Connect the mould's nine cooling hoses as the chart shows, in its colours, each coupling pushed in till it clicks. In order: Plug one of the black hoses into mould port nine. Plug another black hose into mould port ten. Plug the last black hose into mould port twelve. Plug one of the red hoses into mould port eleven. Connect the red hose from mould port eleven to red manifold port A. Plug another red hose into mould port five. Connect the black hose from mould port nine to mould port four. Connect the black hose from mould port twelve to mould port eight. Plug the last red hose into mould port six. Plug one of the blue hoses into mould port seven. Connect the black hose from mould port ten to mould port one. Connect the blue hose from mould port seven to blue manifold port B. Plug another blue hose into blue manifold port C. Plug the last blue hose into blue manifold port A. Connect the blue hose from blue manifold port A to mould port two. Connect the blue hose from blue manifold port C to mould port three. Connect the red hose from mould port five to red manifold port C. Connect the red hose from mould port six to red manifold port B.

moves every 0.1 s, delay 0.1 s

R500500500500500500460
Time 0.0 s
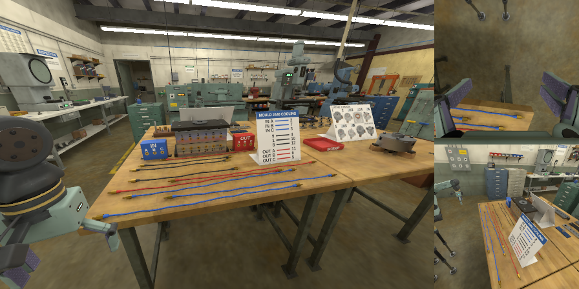C523 R432579291500600500407500464120e419551208 E479523

R505501506502497496460
R514502516505493491460
R524502527508487483460
R532501535509481476460e492510508
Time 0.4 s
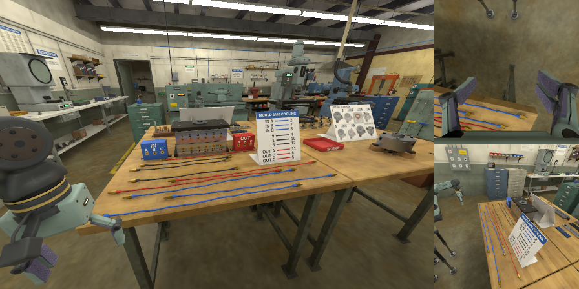C523 R436580296509599505410510457104e418552209 E479523

R536497539508478471460e492511508
R536492540507476469460e492513507
R534488540504475467460e492515507
R533484541502475465468e491517508
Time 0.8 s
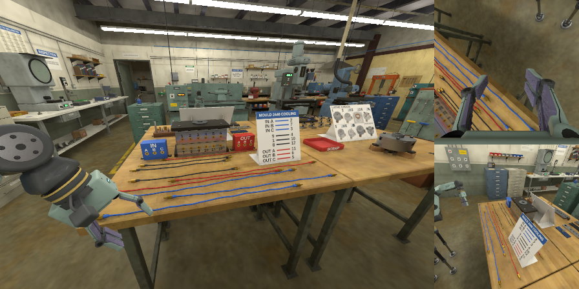C523 R451578312544587524441548435067e414556213 E479523

R530481540499475464500e492516508
R528478539496475462500e493515507
R524477538494476462500e494513507
R520477536492478463500
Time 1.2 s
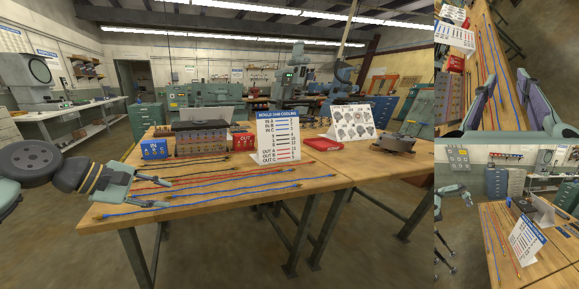C523 R463569329570557543498561421040e411561217 E479523

R516477534491480463500
R514477534489480463500
R511478533488482463500e496508508
R509478532486483462500
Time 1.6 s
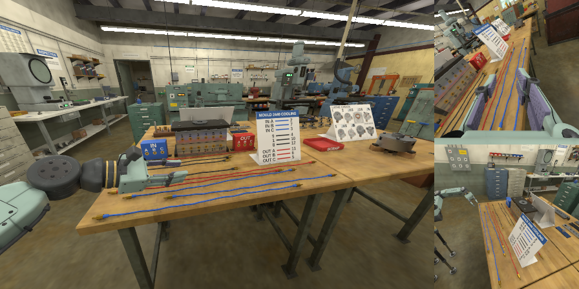C523 R470560344577525558549535420040e409566221 E479523

R505480530486484464500
R504482529485485465500
R503485529484486464500
R501487528484486465500
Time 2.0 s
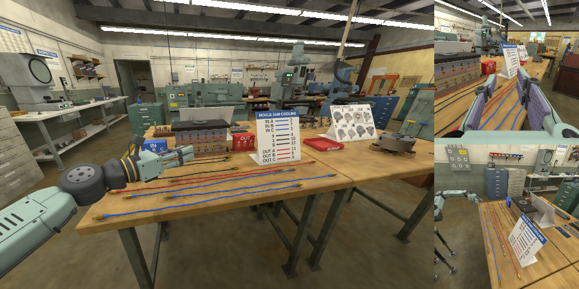C523 R473552357569500572572485432040e407567226 E479523

R500490526484487467500
R500493525484488467500
R499495524483488468500
R498498522482488468500
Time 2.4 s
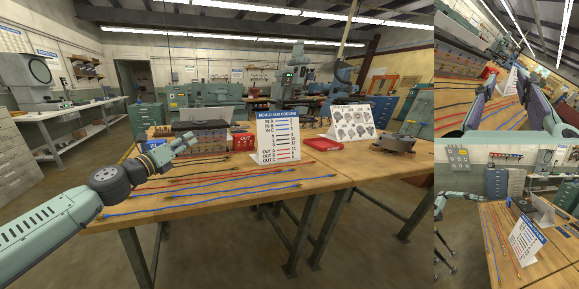C523 R473548368552489585563437454040e406568233 E479523

R498500520482488468500
R497502519482487468500e499502523
R497504516483487469500e499503523
R498507513483487470500e501498523
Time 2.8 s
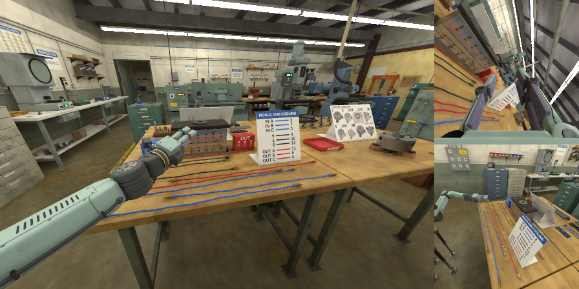C523 R471548377531493595531406483040e406566242 E479523

R498508511482486469500e503494524
R498510509481486469500e504492524
R498511506481485469500
R498512503481484470500
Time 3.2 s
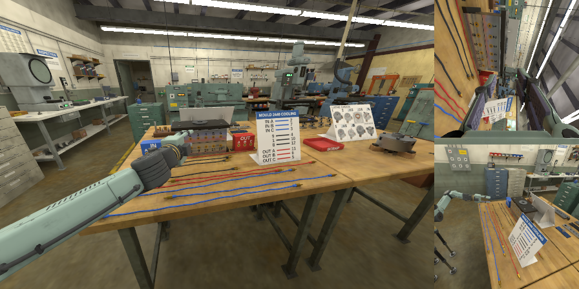C523 R470552381512510599485402512040e407565251 E479523

R499513499481483471500
R501514495481482471500e510482520
R501514491481480472500e511480518
R502513488481480473500e511482516
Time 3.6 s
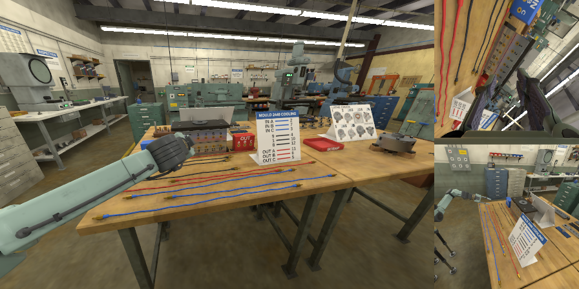C523 R470558380497536593440424527040e410560261 E479523

R503514484480479473500
R505514479479478473500e509496524
R507514475478478476500e509498525
R508514472477478477500e510492519
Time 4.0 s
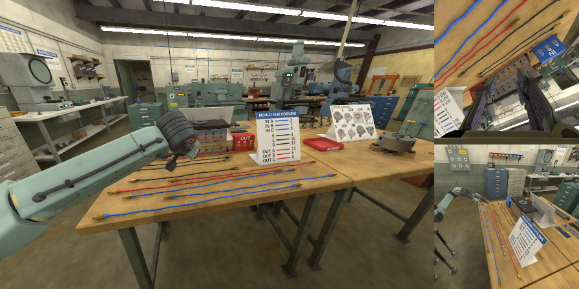C523 R472564372490564576409463519040e414555269 E479523

R509510468477478479500e511486512
R510508465476478481500e510486509
R510506467478481484500e509488507
R509503473482485488500
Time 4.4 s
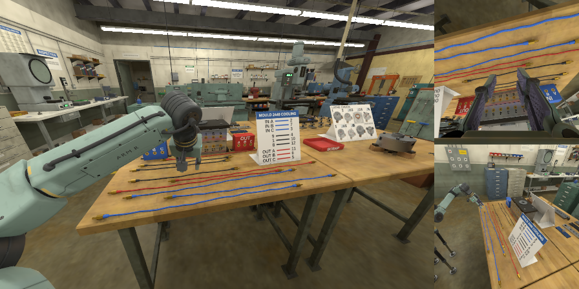C523 R476568358493588546400495495040e418551274 E479523

R505501483489491493500
hold
R500500499
hold
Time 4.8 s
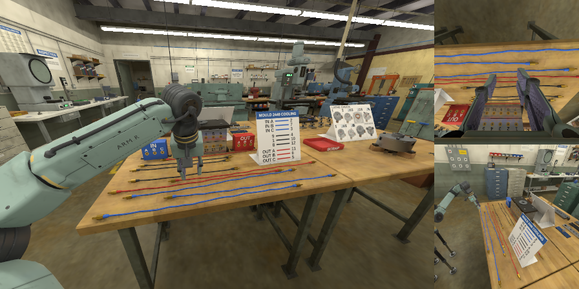C523 R478569352496594534401502484040e419548276 E479523

hold
E504510
E512533
E522559
E526571
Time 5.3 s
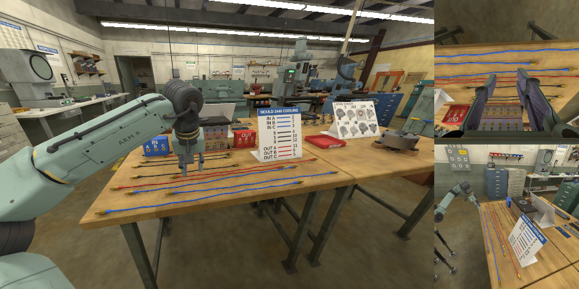C525 R480567352497594534401502486040e420547277 E480525

E522561
hold
hold
hold
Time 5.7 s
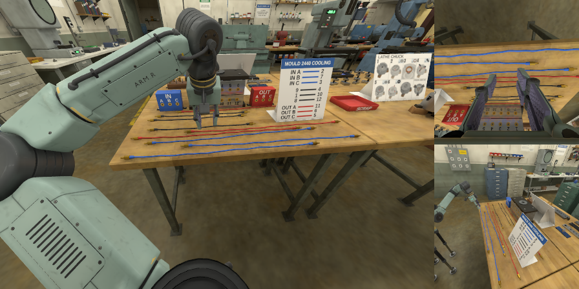C540 R492561355500594534400502495040e425541286 E485540

hold
hold
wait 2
B502499500
B508495501
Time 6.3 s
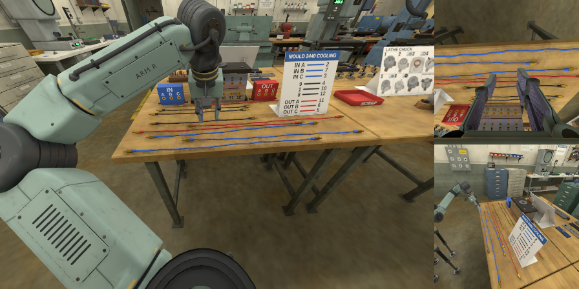C541 R493561356500594534400502496040e426541286 E486541

B516488503
R500501502499500500500 B525482505
B533476507
B540472508
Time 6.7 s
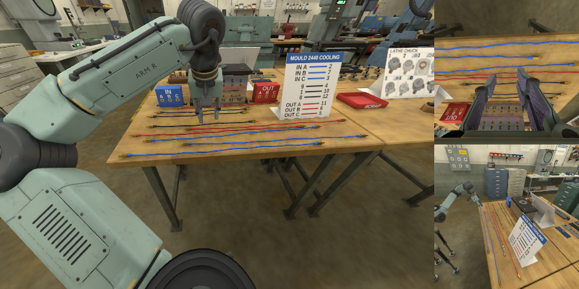C541 R492561356500594534400502496040e425541285 E486541

B546468509
B551465509
B554462510
B556461511
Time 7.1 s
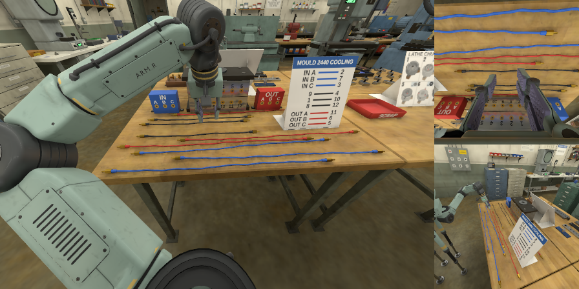C541 R492561356500594534400502496040e425541283 E486541

B556461511
B554463510
B552464510
B549466509
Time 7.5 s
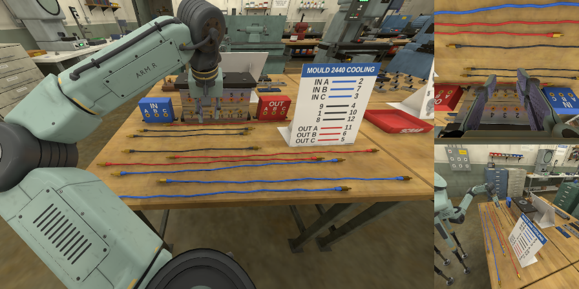C541 R492561356500594534400502496040e425541284 E486541

B544469508
B538473507
B531478506
B523484505
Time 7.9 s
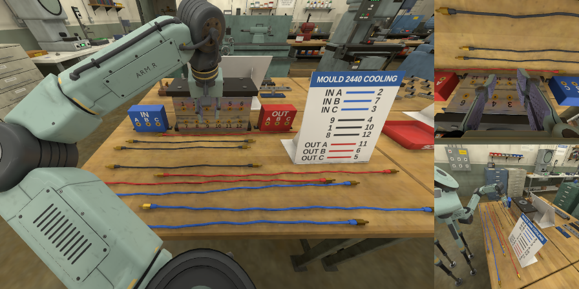C541 R492561356500594534400502496040e425541285 E486541

B515490503
hold
hold
hold
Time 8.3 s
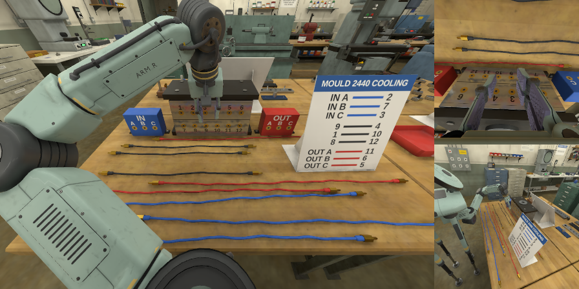C541 R492561356500594533400502496040e426541286 E486541

hold
hold
hold
hold
R503502497500504500486
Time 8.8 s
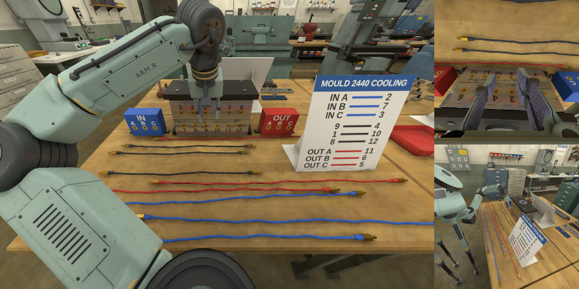C541 R492561356500594534400502496040e426541287 E486541

R507504494499509501500
R510506492499514502500
R513507490498516502500
R514508488498518502500
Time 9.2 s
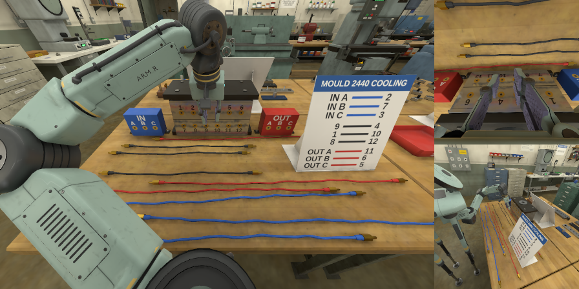C541 R495562354503594533400500508026e425543288 E486541

R515508488498519502500
R514508488498519502500e500508506
R514507488498518502500
R514508488498518502500
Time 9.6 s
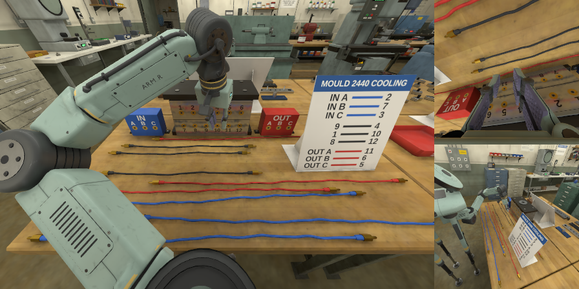C541 R501566349508595529406498534026e425547291 E486541

R514508489498518502500
R514508488498519502500
R514508488498519502500e503507509
R514508488498519502500e503500504
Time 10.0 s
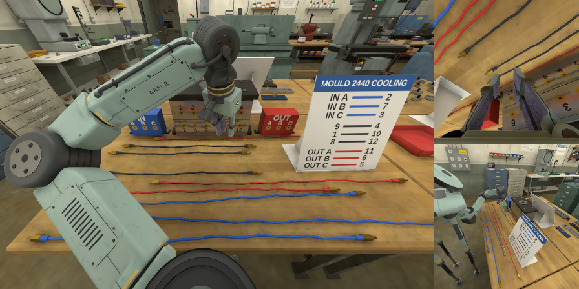C541 R507569344512596523419496558026e426551295 E486541

R514508489498518502500e503494500
R514508488498518502500e503498503
R514507488498518501500e505504509
R514508488498518501500
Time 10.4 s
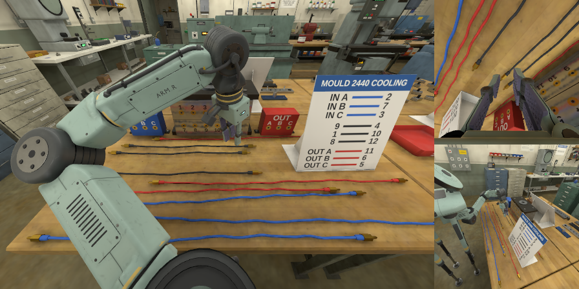C541 R513572339515597517438496578026e428550297 E486541

R514508488498519502500
R514508488498519502500
R514508488498519502500e508499508
R513508488498518502500e507490502
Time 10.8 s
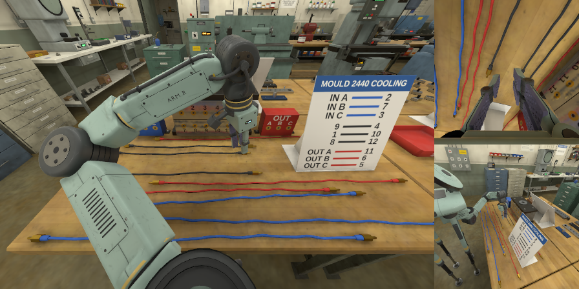C541 R519576333516598510462497593026e431554303 E486541

R513507488498518502500e508495506
R514508489498518502500e509502511
R513512490498517502500
R509518492499511501500
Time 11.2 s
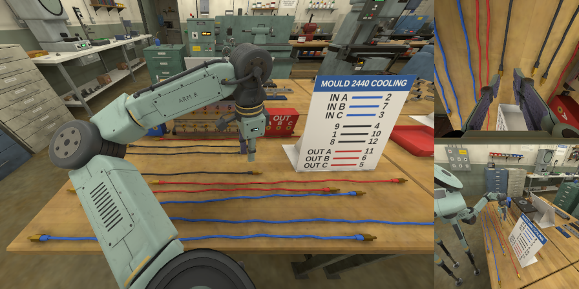C541 R525579328515599503489499599026e435552305 E486541

R504522496499506500500
R501515499
hold
hold
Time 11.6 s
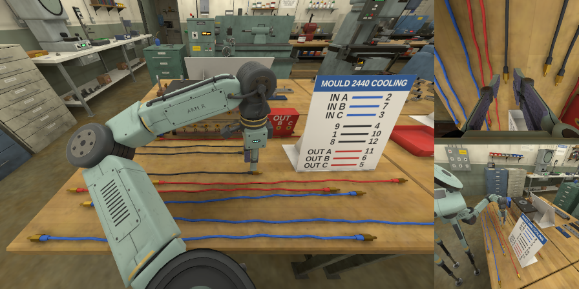C541 R528587326514599499500501600026e436557308 E486541

hold
R500508500
R501517500
R501521500
